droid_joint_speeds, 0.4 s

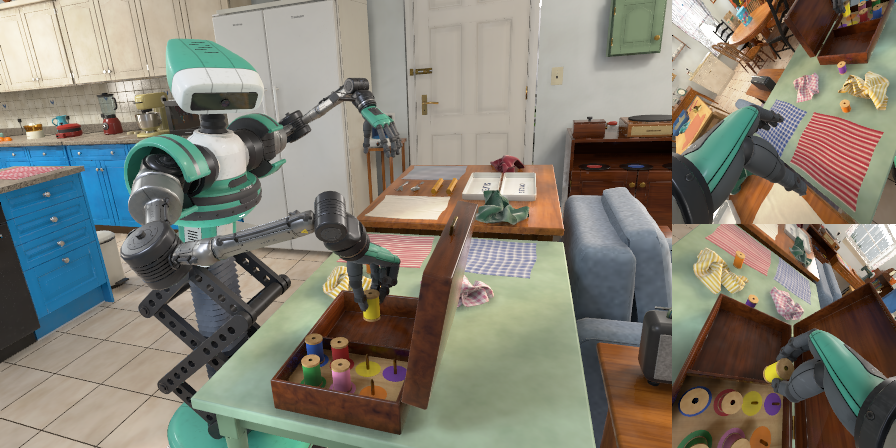R joints 68 55 -44 77 99 -84 -57, 563 -305 151, 0 0 -100, 33 94 0, 25, tips 15 27 124, 24 67 125, 6 66 125, -10 43 56, -22 42 51. L joints 97 98 -62 121 110 -75 -9, 399 336 304, 0 0 -100, -82 57 0, 96, tips 15 12 123, 21 -106 124, 4 -106 125, -13 -107 122, -28 -104 102. Torso joints 218. Base. Camera 815 -1042 564, -37 87 -32, 93 36 -9

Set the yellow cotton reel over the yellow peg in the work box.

[-0.08, 0.00, 0.01, -0.32, 0.02, -0.04, -0.40, 0.90, 0.000, 0.000, 0.000, 0.000, 0.000, 0.000, 0.000, 0.000, 0.000, 0.000, 0.000, 0.000, 0.000, 0.000, 0.000, 0.00, 0.00, 0.00, 0.00, 0.00, 0.00, 0.00, 0.00, 0.000, 0.000, 0.000, 0.000, 0.000, 0.000, 0.000, 0.000, 0.000, 0.000, 0.000, 0.000, 0.000, 0.000, 0.000, 0.000, 0.000, 0.000, 0.000]
